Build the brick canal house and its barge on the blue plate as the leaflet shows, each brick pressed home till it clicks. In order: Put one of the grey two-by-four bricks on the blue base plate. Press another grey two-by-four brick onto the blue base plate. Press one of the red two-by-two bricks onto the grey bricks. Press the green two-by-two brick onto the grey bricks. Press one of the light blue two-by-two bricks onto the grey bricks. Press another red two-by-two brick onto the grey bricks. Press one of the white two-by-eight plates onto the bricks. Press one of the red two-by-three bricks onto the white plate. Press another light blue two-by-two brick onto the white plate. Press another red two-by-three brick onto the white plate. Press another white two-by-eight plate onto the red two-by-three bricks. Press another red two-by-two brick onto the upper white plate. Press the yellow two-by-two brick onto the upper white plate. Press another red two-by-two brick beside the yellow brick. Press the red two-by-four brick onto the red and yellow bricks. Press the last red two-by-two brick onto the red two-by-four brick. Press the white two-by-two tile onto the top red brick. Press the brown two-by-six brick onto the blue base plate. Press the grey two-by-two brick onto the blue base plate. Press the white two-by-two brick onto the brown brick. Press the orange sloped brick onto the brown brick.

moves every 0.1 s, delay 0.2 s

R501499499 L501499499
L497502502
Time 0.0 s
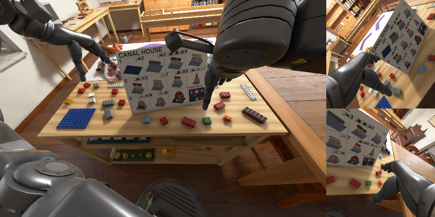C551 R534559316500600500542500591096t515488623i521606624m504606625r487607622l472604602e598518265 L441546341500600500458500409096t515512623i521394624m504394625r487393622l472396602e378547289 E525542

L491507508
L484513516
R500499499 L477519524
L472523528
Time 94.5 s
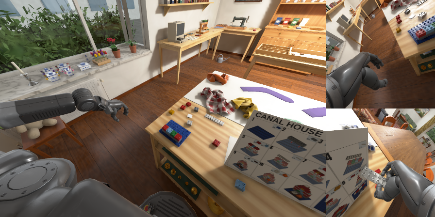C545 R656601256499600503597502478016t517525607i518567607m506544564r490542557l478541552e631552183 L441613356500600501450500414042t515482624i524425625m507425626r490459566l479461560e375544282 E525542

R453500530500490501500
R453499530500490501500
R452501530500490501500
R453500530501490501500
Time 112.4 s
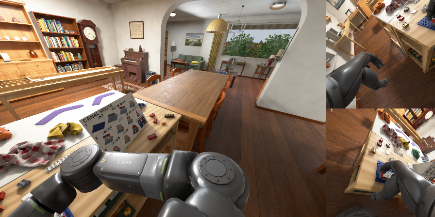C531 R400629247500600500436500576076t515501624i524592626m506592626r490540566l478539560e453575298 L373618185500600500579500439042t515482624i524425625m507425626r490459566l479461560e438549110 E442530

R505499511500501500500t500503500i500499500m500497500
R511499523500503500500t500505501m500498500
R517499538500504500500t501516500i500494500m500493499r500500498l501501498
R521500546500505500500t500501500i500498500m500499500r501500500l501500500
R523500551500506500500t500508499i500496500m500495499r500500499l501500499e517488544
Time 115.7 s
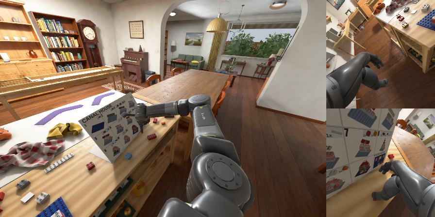C531 R474629408500600499495501600070t515504624i524589626m506589625r490540566l479539560e547558359 L372618184500600500579500439042t515482624i524425625m507425626r490459566l479461560e437549109 E442530

R523500550501506500500e491499502
R522500550501506500500e487501502
R522502550501506500500
R521508546500505500500
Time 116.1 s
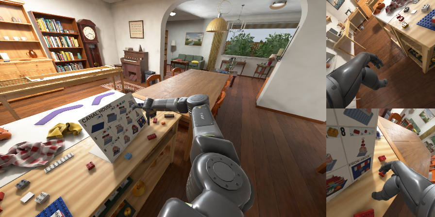C531 R485629432500600500505500600070t515504624i524589626m506589625r490540566l479539560e544558359 L372618184500600500579500439042t515482624i524425625m507425626r490459566l479461560e437549109 E442530

R517512539500504500500
R511515525501503500500
R504515510
R500511502
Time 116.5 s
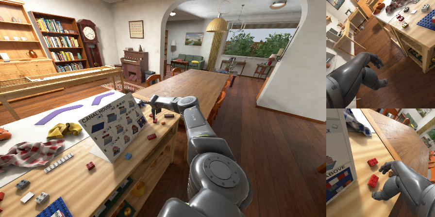C531 R491634446500600499510501600070t515504624i524589626m506589625r490540566l479539560e533562360 L373618184500600500579500439042t515482624i524425625m507425626r490459566l479461560e437549109 E442530

R499505499
R499501499
R500500500
R500500500
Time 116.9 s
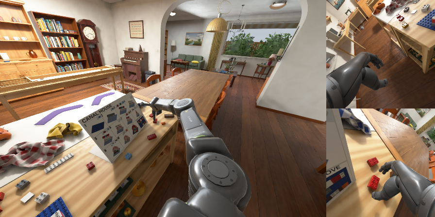C531 R491637446500600500510500600070t515504624i524589626m506589625r490540566l479539560e532564360 L373618184500600500580500439042t515482624i524425625m507425626r490459566l479461560e437549109 E442530

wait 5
R499499499
hold
hold
hold
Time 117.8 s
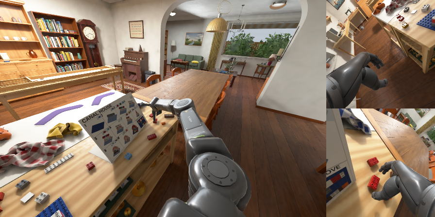C531 R491637446500600500510500600070t515504624i524589626m506589625r490540566l479539560e532564360 L373618184500600500579500439042t515482624i524425625m507425626r490459566l479461560e437549109 E442530

R500507501500501500500t500506500i500496500m500495500
R500514502
R499517502i500496500m500495500
R499515501t500505500i500496500m500495500
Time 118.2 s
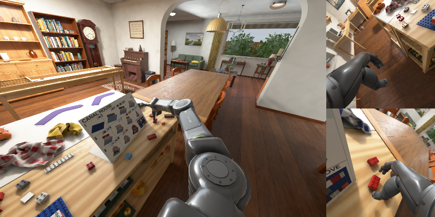C531 R491640447500600500511500599062t515508624i524586626m506585625r490540566l479539560e529566360 L373618184500600500579500439042t515482624i524425625m507425626r490459566l479461560e437549109 E442530

R499510500t500505500i500496500m500495500
R500506500i500496500m500495500
Rt500504500i500495500m500495500
Rt500504500i500495500m500495500
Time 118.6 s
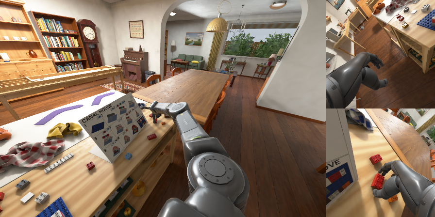C531 R491645447500600500511500599052t515514624i524582626m506579625r490540566l479539560e527569359 L373618184500600500579500439042t515482624i524425625m507425626r490459566l479461560e437549109 E442530

Rt500504500i500495500m500495500
Rt500499500i500495500m501500500
Ri500495500
Rt500506499i500497499m500497499
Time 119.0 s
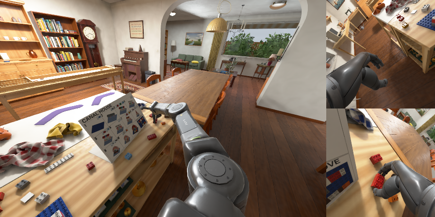C531 R491646447500600500511500599046t515515624i524576626m506576626r490540566l479539560e526569359 L373618184500600500580500439042t515482624i524425625m507425626r490459566l479461560e437549109 E442530

Rt501523496i499492498m499489497r500500498l500500498
Rt503535491i498486497m499484495r500500497l501500497
R500498500t504537489i498482496m499483494r500500497
R500488499t504537489i498481496m500481494r500500497l501501497
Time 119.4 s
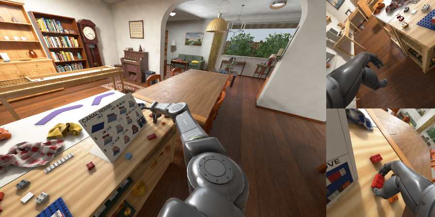C531 R491646447500600500511500599042t515518624i523575625m506575625r490540564l479539558e527569359 L373618184500600500579500439042t515482624i524425625m507425626r490459566l479461560e437549109 E442530

R499478497i499480495r500500497
R494472488500501500500r500500497l500500498
R487473475500503500500t503537488i498482495m499482494r500500497l500500498
R481479463500503500500
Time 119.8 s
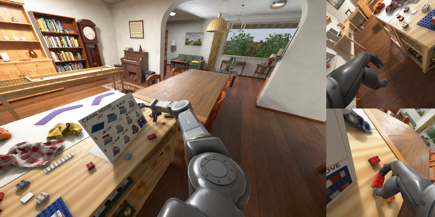C531 R490638445500600500511500599041t515517624i524574625m507574625r490540561l479540555e531564360 L373618184500600500579500439042t515482624i524425625m507425626r490459566l479461560e437549109 E442530

R477487455500504500500r500501497l500501498
R474492450500504500500
R474494449499504500500e503492500
R474495449499504500500r499501499l500501499
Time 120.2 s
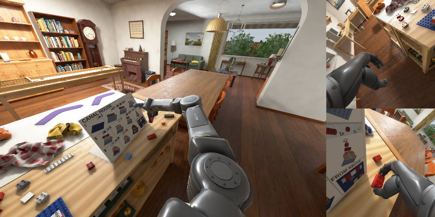C531 R480632425500600501517499598041t515518624i523574625m506574625r490541557l479541552e539559360 L372618184500600500579500439042t515482624i524425625m507425626r490459566l479461560e437549109 E442530

R474496450499504500500
R474497450499504499500
R474496450499504499500r500502499
R473496449499504500500
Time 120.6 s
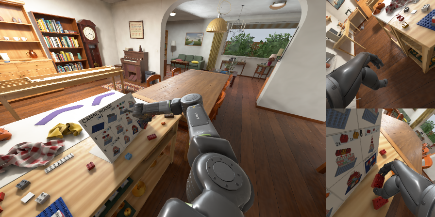C531 R469630404500600501523499597041t515518624i523574625m506574625r490542557l478542551e537557360 L372618184500600500579500439042t515482624i524425625m507425626r490459566l479461560e437549109 E442530

R474497450499504500500e476497501
R475497450499504500500
R475496450499504500500
R474496450499504500500
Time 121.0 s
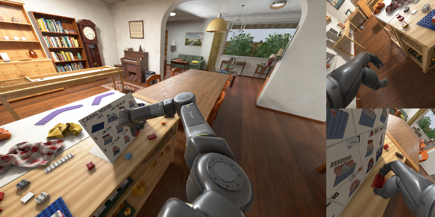C531 R459628382500600501529500596041t515518624i523574625m506574625r490543556l478542551e528556360 L373617184500600500579500439042t515482624i524425625m507425626r490459566l479461560e438549109 E442530

R475496451500504500500
R475496450500504499500
R474496450499504500500
R475496451499504500500e458499488
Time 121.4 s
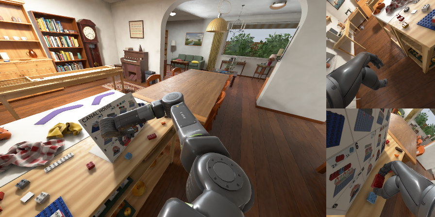C531 R448626361500600501535499594041t515518624i523574625m506574625r490543556l478542551e513557359 L373617184500600500580500439042t515482624i524425625m507425626r490459566l479461560e438549109 E442530

R475496451499504500500e455490484
R475495451499504500500e450481478
R476496452500504500500e451477474
R476496451500504500500e451477469
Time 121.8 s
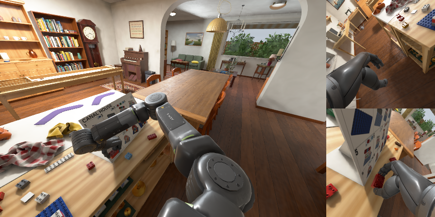C531 R438625343500600500540500592041t515518624i523574625m506574625r490543556l478542551e495554352 L373618184500600500579500439042t515482624i524425625m507425626r490459566l479461560e438549109 E442530

R476496452499504500500e457484468
R475494451499504500500e459486464
R476495452499504500500e462493463
R476496451500504500500
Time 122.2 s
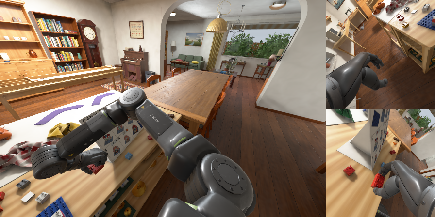C531 R427624322500600500546500589041t515518624i523574625m506574625r490543556l478542551e475546339 L373618185500600500580500439042t515482624i524425625m507425626r490459566l479461560e438549110 E442530

R476496451500504500500
R476497451499504500500
R477500452499504501500e474517461
R478506456500503501500e479530464
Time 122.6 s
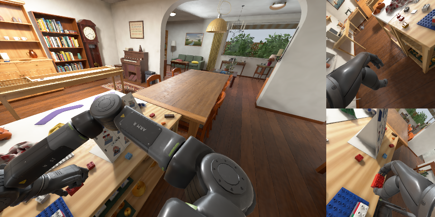C531 R417622301501600500551499586041t515518624i523574625m506574625r490543556l478542551e462548322 L373618185500600500580500439042t515482624i524425625m507425626r490459566l479461560e438549110 E442530

R482512464500502500500e484538468
R490515479500502500500e492534479
R497515493e499526492
R501511500
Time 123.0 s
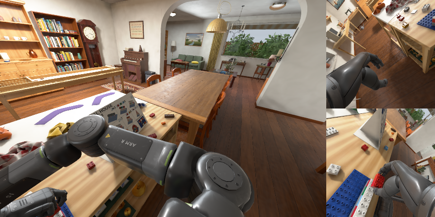C531 R409626286501600500555499584041t515518624i523574625m506574625r490543556l478542551e455561310 L373618185500600500580500439042t515482624i524425625m507425626r490459566l479461560e438549110 E442530

R501506501
R501501501
hold
hold
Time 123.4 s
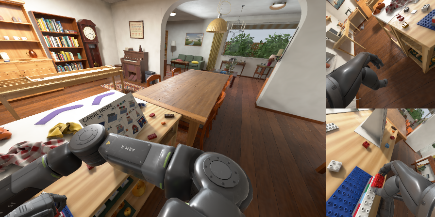C531 R409630285500600500555499584041t515518624i523574625m506574625r490543556l478542551e455565309 L373617185500600500579500439042t515482624i524425625m507425626r490459566l479461560e438549110 E442530

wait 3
R501499501
hold
Rt502537488i499482496
R501499501
hold
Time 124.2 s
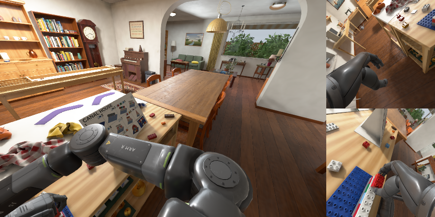C531 R409630285500600500555500584041t515518624i523574625m506574625r490543556l478542551e455565309 L373618185500600500580500439042t515482624i524425625m507425626r490459566l479461560e438549110 E442530

hold
hold
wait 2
R501501501
R501503501499502501500
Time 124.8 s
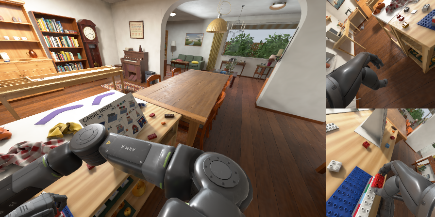C531 R409630285500600500555500584041t514518624i524574625m506574625r490543556l478542551e455565309 L373618185500600500580500439042t515482624i524425625m507425626r490459566l479461560e438549110 E442530

R501503500
R501503500
R501503500
R501504501
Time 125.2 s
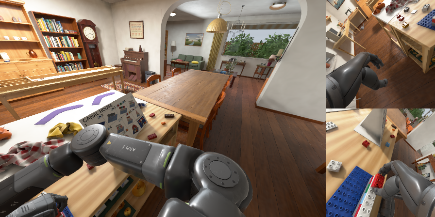C531 R409631285500600499556501583041t514518624i524574625m506574625r490543556l478542551e455565310 L373618185500600500579500439042t515482624i524425625m507425626r490459566l479461560e438549110 E442530

R501507501
R501511501
R501513501
R501513501t504537488
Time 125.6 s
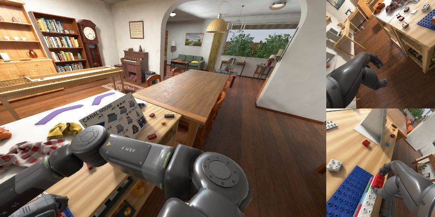C531 R409633286499600500556501583041t514518624i524574625m506574625r490543556l478542551e455567309 L373618185500600500580500439042t515482624i524425625m507425626r490459566l479461560e438549110 E442530

R501513500
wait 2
R501507501t502519496i499491498m500491498
R501502501t500499500i500499500m500499500
R501501501i500501500m500501500
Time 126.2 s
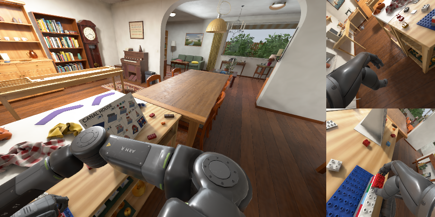C531 R409633286499600500556501583042t514517624i524574625m507574625r490543556l478542551e455567310 L373618185500600500580500439042t515482624i524425625m507425626r490459566l479461560e437549110 E442530

R500498500t500499500i500502500m500501500
R501489500t500499500i500502500m500502500
R502479502t500499500i500503500m500502500
R509475513500499500500t500495500i500506500m500507500r500498503l500499501
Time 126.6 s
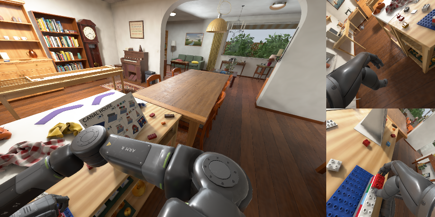C531 R409631285500600499556501583047t514514624i524576625m507576625r490543556l478542551e455565309 L373618185500600500580500439042t515482624i524425625m507425626r490459566l479461560e438549110 E442530

R517479525t501497500i500504500m500505500r500497504l501497503e511480527
R524487537500498500500r500498507l501498505e517470534
R528495544500497500500t501501500l500499503e521465535
R530501546500497499500r500499503l500500502e525471535
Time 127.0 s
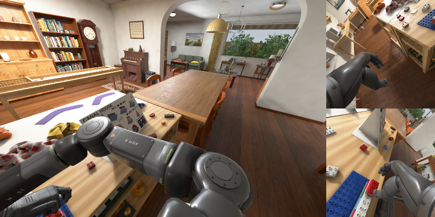C531 R415623295499600500555501584055t515511624i524581625m507582625r490540560l479539554e460557320 L373618185500600500579500439042t515482624i524425625m507425626r490459566l479461560e438549110 E442530

R531504546500498499500r500500502l500500502e526477532
R531504546500498499500r500500502e528480530
R530503546500497500500r500500502e531487530
R531504547500497500500r500500502l501500502e535493531
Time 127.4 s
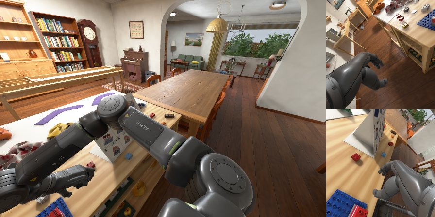C531 R428625314500600500551500586054t515512624i524581625m507582625r490540564l478539557e471545335 L373618185500600500580500439042t515482624i524425625m507425626r490459566l479461560e438549110 E442530

R531505547500497500500e537495529
R530505546e537499526
R530504545500498500500e540504525
R531506546500497499500
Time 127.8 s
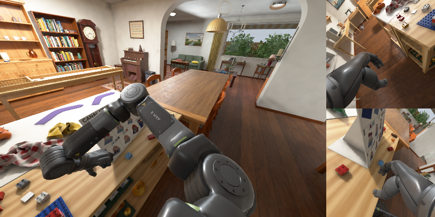C531 R439627331499600499548501588054t515512624i524581625m507582625r490540566l479539559e487543347 L373618185500600500579500439042t515482624i524425625m507425626r490459566l479461560e438549109 E442530

R530508546500497500500
R527513541501498500500
R522517533501498500500e528512511
R513517520e518517507
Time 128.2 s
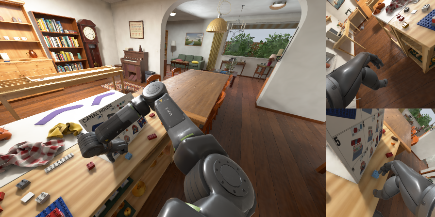C531 R453631352500600499544501590054t515512624i524581625m507582625r490540566l479539559e505545356 L373618184500600500580500439042t515482624i524425625m507425626r490459566l479461560e438549109 E442530

R506515509
R501509502
R500506500
hold
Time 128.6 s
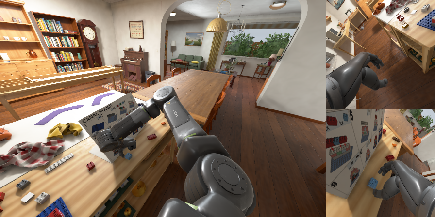C531 R456637357500600500543500590054t515512624i524581625m507582625r490540566l479539559e509551358 L372618184500600500579500439042t515482624i524425625m507425626r490459566l479461560e437549109 E442530

hold
hold
R500507500t500505500i500495500m500496500
R499515500500501500500
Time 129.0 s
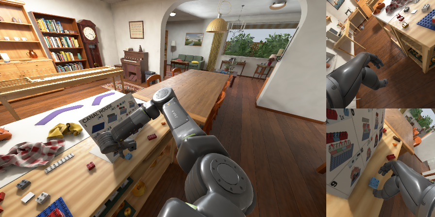C531 R456638357500600500543500590054t515512624i524581625m507582625r490540566l479539559e509551358 L373618184500600500579500439042t515482624i524425625m507425626r490459566l479461560e438549109 E442530

R499518500500502500500t500505500i500495500m500496500
R499514501t500504500i500495500m500496500
R500510501t500504500i500495500m500496500
R500506500i500495500m500496500
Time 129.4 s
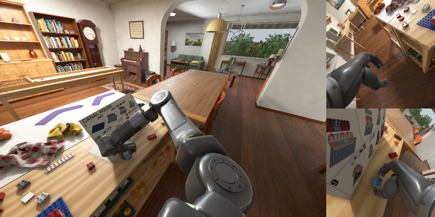C531 R455644357500600500545500589043t515518624i524575625m507577625r490540566l479539559e506555357 L373618184500600500579500439042t515482624i524425625m507425626r490459566l479461560e438549109 E442530

Rt500503500i500495500m500496500
Rt500504500i500495500m500496500
Ri500495500m500496500
Rt500504500i500495500m500496500
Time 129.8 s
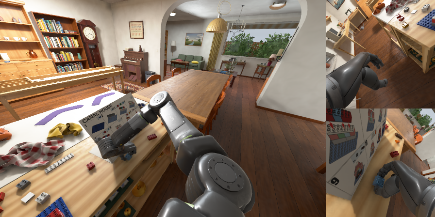C531 R455646357500600500545500589032t515522624i524567625m507571625r490540566l479539559e505556357 L373618184500600500580500439042t515482624i524425625m507425626r490459566l479461560e438549109 E442530

R501500501t500499500i499500500m500496501
Ri500501500m500496501
Rt500501500i500498500m500501500
Rt501516497i499492498m499495498r500500498l500500499
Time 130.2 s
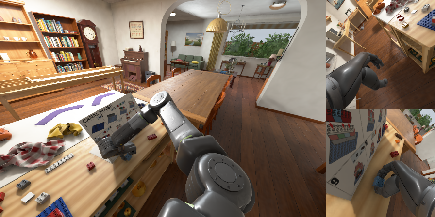C531 R455646358500600500545500589031t515521624i524567626m507567626r490540566l479539559e506556357 L373618184500600500580500439042t515482624i524425625m507425626r490459566l479461560e438549109 E442530

Rt502529492i498485496m499489495r500500497l500500498
Rt504537486i497481493m499483493l501500497
R500500500t504535486r500500497
Rt504536486i497480493m499483493r500500497l501501497
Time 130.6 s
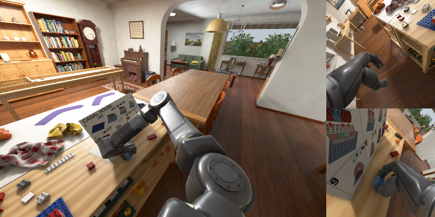C531 R455646357500600500545500589026t515525624i524565626m506567625r490540564l479539557e506556357 L373618184500600500580500439042t515482624i524425625m507425626r490459566l479461560e438549109 E442530

Rt504535486r500500497
Rr500500497l500500498
Rr500500497l500500498
hold
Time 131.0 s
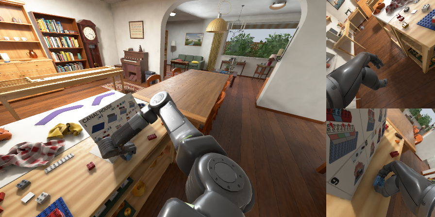C531 R455646357500600500545500589025t515525624i523565626m505566625r490540560l479540554e505556357 L373618184500600500579500439042t515482624i524425625m507425626r490459566l479461560e438549110 E442530

R500495501
R500485501t503535486r500501498l500501499
R497475495499498500500
R492470486499493500500
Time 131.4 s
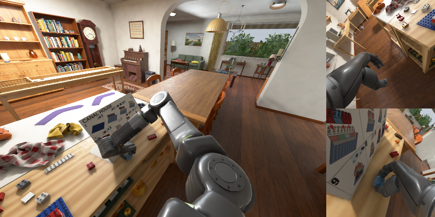C531 R455642357500600500545500590025t515525624i523565626m505566625r491541558l479540552e506554357 L373618184500600500579500439042t515482624i524425625m507425626r490459566l479461560e438549109 E442530

R486473476500488500500r499501499l500501499
R479479468500484500500
R476486465500482500500
R476490464500482500500i498479492r500502499
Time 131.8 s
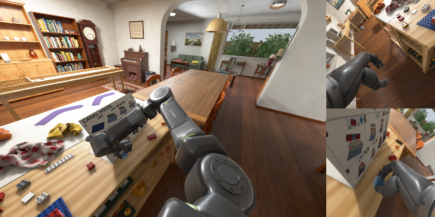C531 R448632346500600500527501596025t515525624i523565626m505566625r490541557l478542551e503549356 L372618184500600500580500439042t515482624i524425625m507425626r490459566l479461560e437549110 E442530

R477491463500482500500e473492487
R477492464500482500500
R477492464500481500500
R477492464499481500500
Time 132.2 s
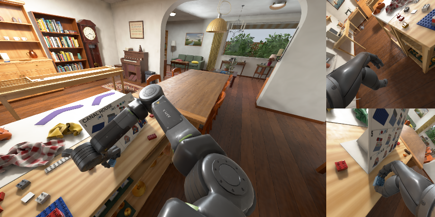C531 R438628330500600500500500600025t515525624i523565626m505566625r490543556l478542551e493546351 L373618184500600500580500439042t515482624i524425625m507425626r490459566l479461560e438549110 E442530

R477492464499481501500
R476492463500482501500
R476492463500482500500
R477492464500481500500
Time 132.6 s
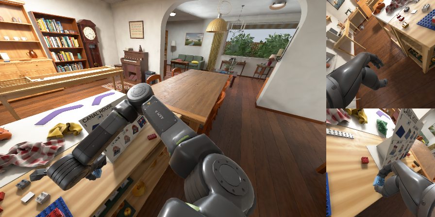C531 R429625316500600500476500597025t515525624i523565626m505566625r490543556l478542551e483544345 L373618185500600500580500439042t515482624i524425625m507425626r490459566l479461560e438549110 E442530

R477491464499481501500t502535486m501483493
R477492464499482501500
R477492463500482500500
R477492463500481500500
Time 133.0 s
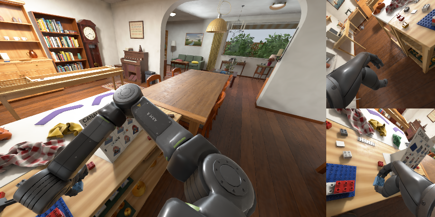C531 R419622301500600500451500587025t514525624i523565625m507567625r490543556l478542551e475542337 L373618185500600500580500439042t515482624i524425625m507425626r490459566l479461560e438549110 E442530

R477492464500481500500
R477494464500482501500e484497480
R478500466499483501500e484499479
R481507470499485500500e486504482
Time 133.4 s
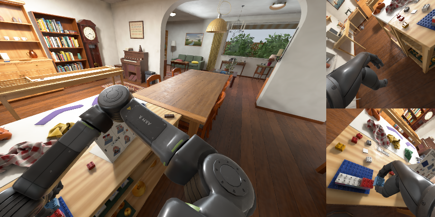C531 R408619285500600500429500570025t513525624i523565625m507567625r490543556l478542551e467541329 L373618185500600500579500439042t515482624i524425625m507425626r490459566l479461560e438549110 E442530

R487513480500489500500e489510487
R494514491
R500512499
R501507501t505535486i498480493
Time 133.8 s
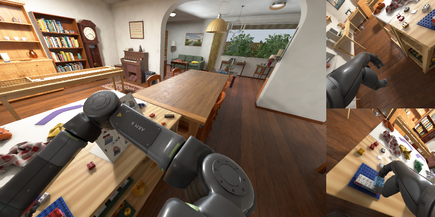C531 R402625276500600500418500558025t513525624i523565625m507567625r490543556l478542551e462544323 L373618185500600500579500439042t515482624i524425625m507425626r490459566l479461560e438549110 E442530

R501503501
hold
hold
hold
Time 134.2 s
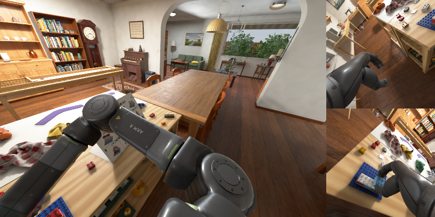C531 R402626276500600500419500558025t513525624i524564626m507567625r490543556l478542551e462545323 L373618185500600500579500439042t515482624i524425625m507425626r490459566l479461560e438549110 E442530

hold
hold
Rt506536486
R501498501
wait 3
